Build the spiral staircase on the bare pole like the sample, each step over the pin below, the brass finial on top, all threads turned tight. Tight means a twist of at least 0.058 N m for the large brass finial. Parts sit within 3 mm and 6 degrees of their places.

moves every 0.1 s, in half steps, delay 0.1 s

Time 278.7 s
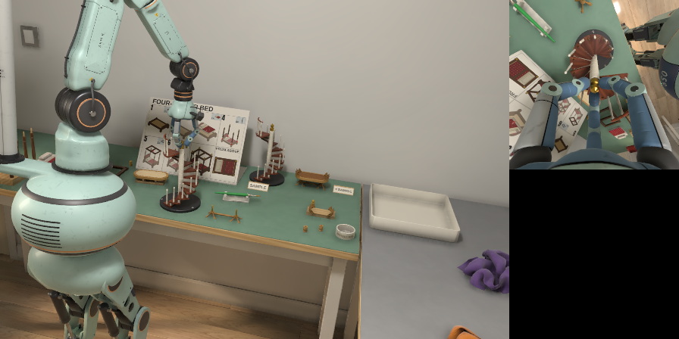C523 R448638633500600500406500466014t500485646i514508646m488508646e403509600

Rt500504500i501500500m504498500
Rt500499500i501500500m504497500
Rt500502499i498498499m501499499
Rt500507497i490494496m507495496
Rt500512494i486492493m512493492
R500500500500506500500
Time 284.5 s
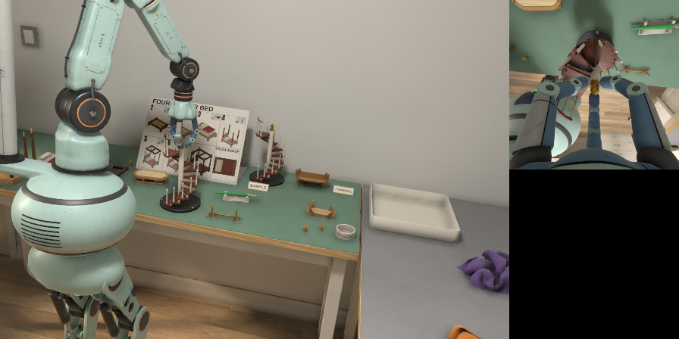C523 R448638633500600500591500458022t500481646i516510646m484509646e403509600

R500500500500388500500
R500500500502390501500
R500500500501390503500
R500500500500388500500
R500500500500390500500
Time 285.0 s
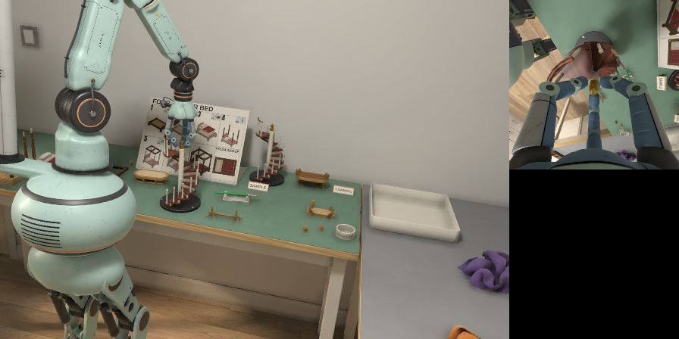C523 R448638633500600500582500558022t500481646i516510646m483509646e403509600

R500500500502388501500
R500500500501390503500
R500500500500392500500
R500500500500390500500
R500500500500390500500
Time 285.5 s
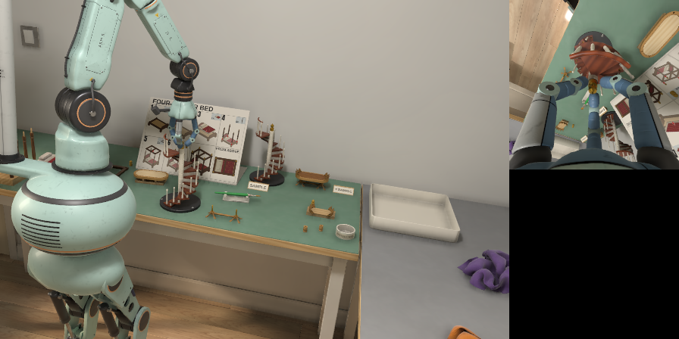C523 R448638633500600500491500600022t500481646i516510646m483509646e403509600

R500500500502390501500
R500500500502392501500
R500500500500392500500
R500500500500390500500
R500500500500388500500
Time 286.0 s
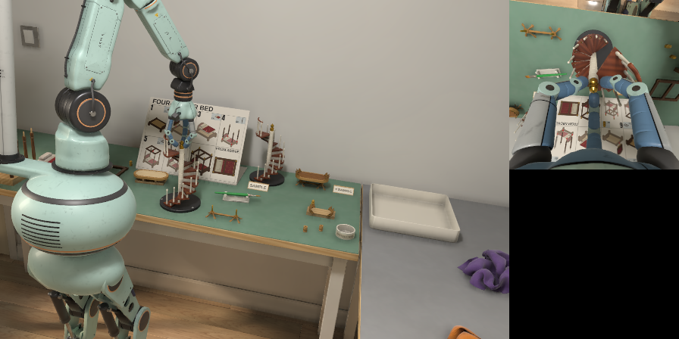C523 R448638633500600500410500543022t500481646i516510646m483509646e403509600

R500500500500390500500t500504499i495497498m505497498
R500500500502398501500t500504500i497498500m504498500
R500500500502436501500i497498501
R500500500500478500500t500503501i502501501m502499501
R500500500t500504500m503498500
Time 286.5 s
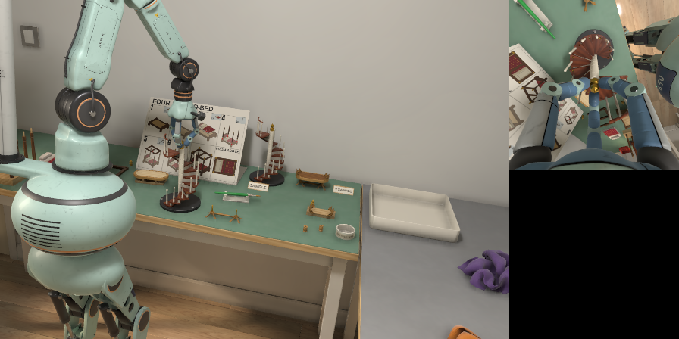C523 R448638633500600500407500464015t500485646i514508647m487508646e403509600

Rt500504500m504498500
Rt500499500m504498500
Rt500499500m502499500
Rt500506497i493496497m506496496
Rt500511495i488493494m511494493
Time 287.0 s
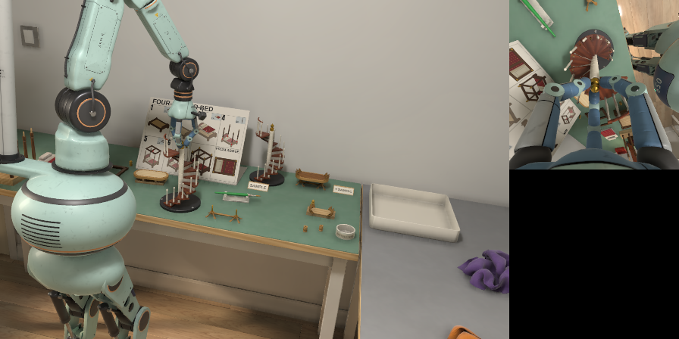C523 R448638633500600500407500464012t500486647i514509646m490505647e403509600

Rt500508497i493495497m507496496
R500500500500508500500t500508496i493495496m508495495
R500500500500546500500t500509496i491494495m510494494
R501500498498586499500t500510495i490494494m511494493
R499500497498606499500i489493494m511493493
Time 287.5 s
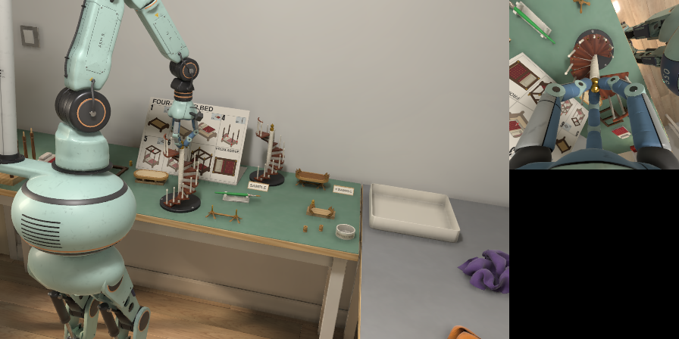C523 R448639633500600500400500496009t500488646i513508645m491505646e403509601

R498500499500612500500t500512494i488492493m513492491
R498500499500610500500t500513493i486492492m515492490
R498500499498612499500t500514492i485492491
R496500498498612499500
R496500500500608500500t500514493
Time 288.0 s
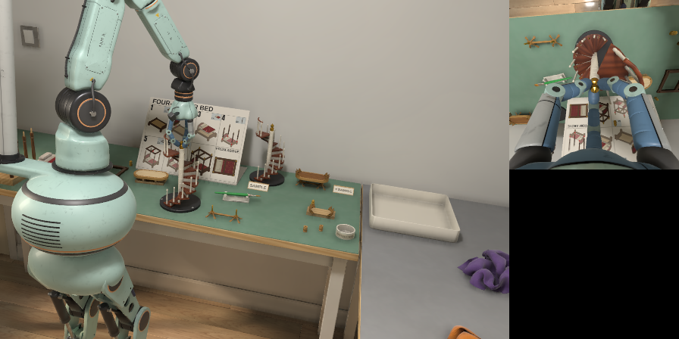C523 R449639633500600499446501584009t500488646i512508645m491504645e403509601

R496498500500612500500
R496498500500612500500
R495500502500612500500
R495500502500610500500i487491492m516493490
R496500505500612500500
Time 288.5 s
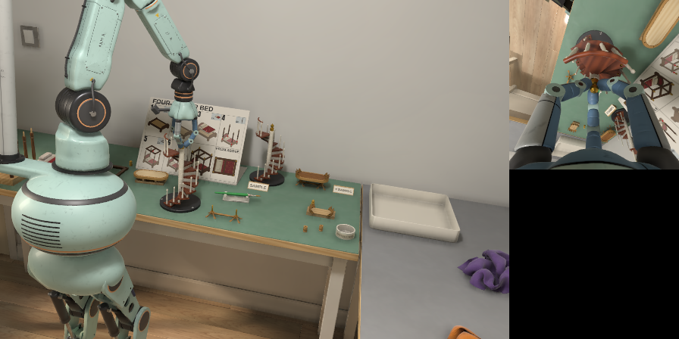C523 R449639632500600500547500588009t500488646i511508645m490504646e403509600

R496500505500610500500
R496498505500608500500
R498500505500610500500i489490493m518494490
R498500505498610499500
R499498506498610499500
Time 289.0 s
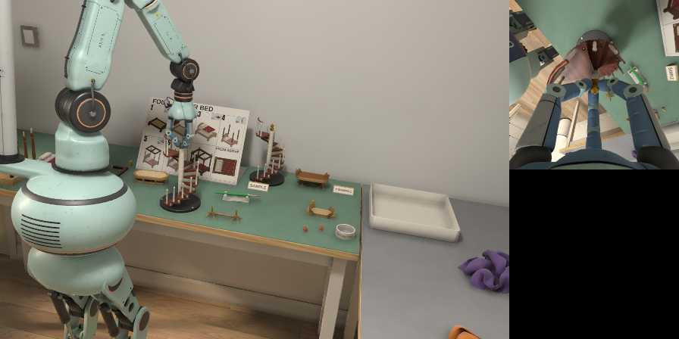C523 R448639632499600499600501505009t500489646i511509645m490505646e403509601

R499500506501610498500t499513493i488488492
R499500506501610498500
R502500505501612498500
R502500505499610497500
R502500505499608497500
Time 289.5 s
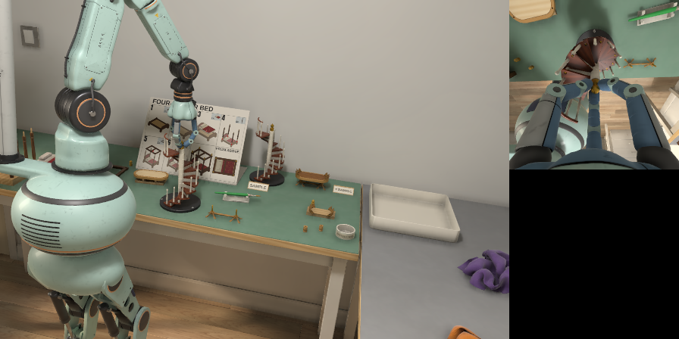C523 R448639632500600499554500416009t500489646i511509646m490506646e403509601

R503500503500608500500
R503500503500610500500
R503500503499610497500
R502500501499608497500
R502500501501604498500
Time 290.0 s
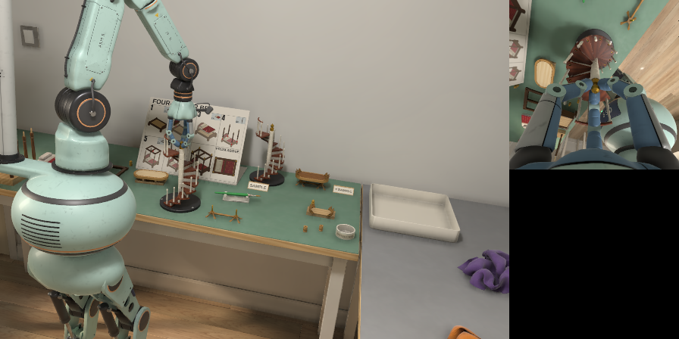C523 R448639633500600499456499410008t500489646i512508646m491506646e403509601

R502500501500564500500
R502500501500522500500t499513493i485489490
hold
hold
R501500498t499510495i488492493m511493493
Rt500503498i496497498m504497498
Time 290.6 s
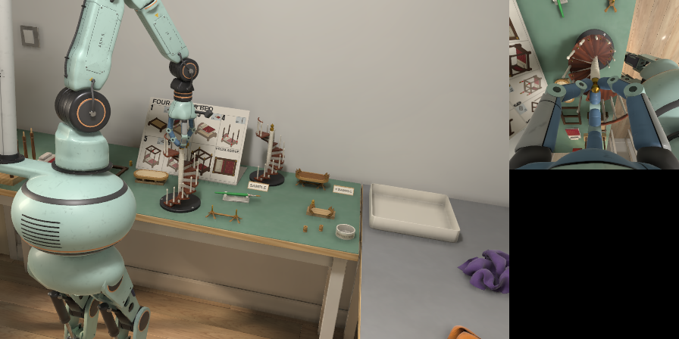C523 R448639633500600500432500427009t500489646i513507646m492507646e403509601

Rt500499500i501501500m499501500
Rt500497500i503502500m497502500
Rt500496500i504502500m496503500
hold
Rt500497500i501500500m497502500
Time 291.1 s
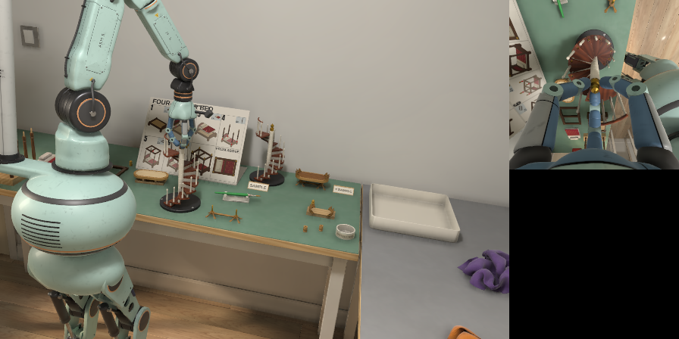C523 R448639633500600500432500427018t500484646i517510646m488509646e403509600

Rt500498500i499500500m497501500
R500500500500492500500t500498500
R500500500500454500500m498500500
R500500500500412500500i500500501
R500500500500392500500
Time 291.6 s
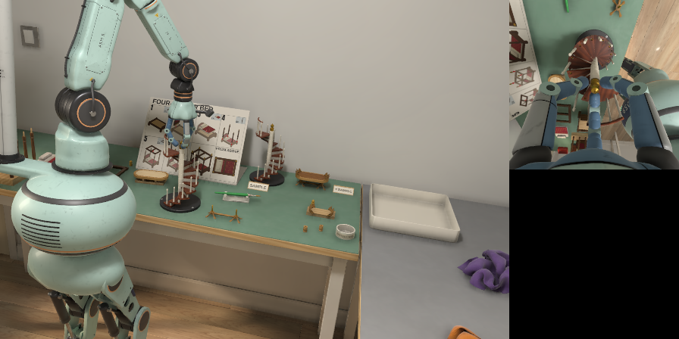C523 R448639633500600500460500408021t500481646i516510646m484510646e403509601

R500500500501388503500
R500500500501390503500
R500500500502390501500m499500501
R500500500502392501500
R500500500500390500500
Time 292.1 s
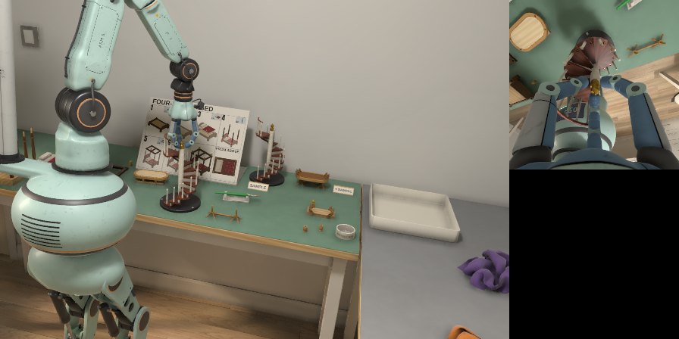C523 R448639633500600500560500420022t500481646i516510647m483510647e403509601

R500500500500390500500
R500500500502388501500
R500500500501388503500
R500500500500388500500
R500500500500390500500
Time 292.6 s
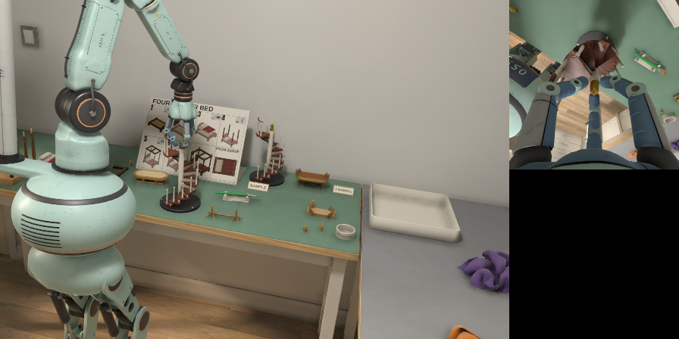C523 R448639633500600500599500511022t500481646i516510647m483510647e403509601

R500500500502388501500
R500500500501390503500
R500500500499388502500
R500500500500388500500
R500500500502390501500
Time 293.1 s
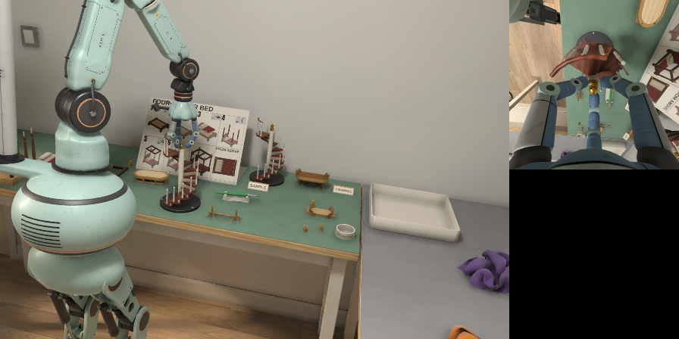C523 R448639633500600499539501592022t500481646i516510647m483510647e403509601

R500500500502390501500
R500500500500388500500i499499499m502499499
R500500500500388500500t500504498i494496497m506496497
R500500500500398500500t500504500i496497500m505497500
R500500500500436500500
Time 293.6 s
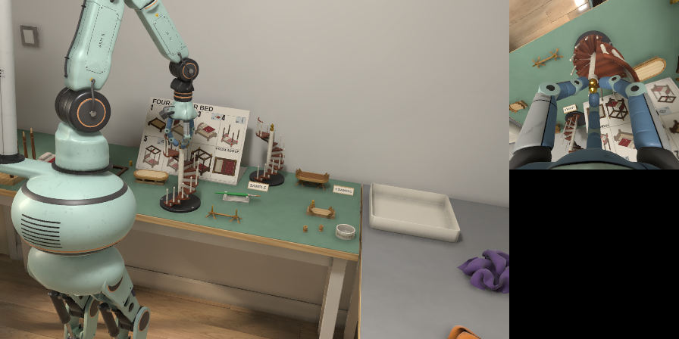C523 R448639633500600500442500581014t500484645i513507645m487507645e403509601

Rt500497501i498499501m502499501
Ri496498500m504498500
Ri495498500m505497500
Rt500501500i499499499m501499499
Rt500507497i492496495m507496495
Rt500512495i486492491m514492491
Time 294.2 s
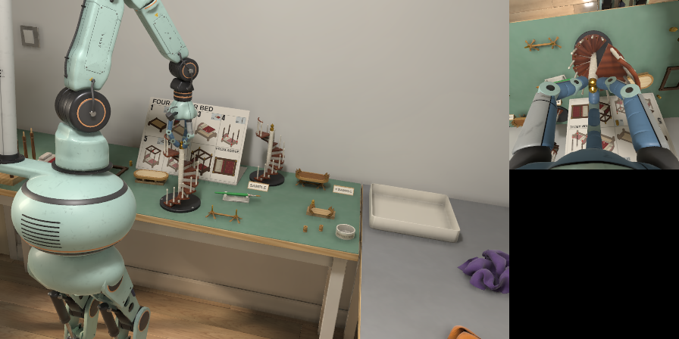C523 R448639633500600500434501575013t500482646i511506647m489506647e403509601

Rt500513494i482490489m517490489
hold
R500498500500506500500i483491489
R502500501500546500500
R502500501500588500500
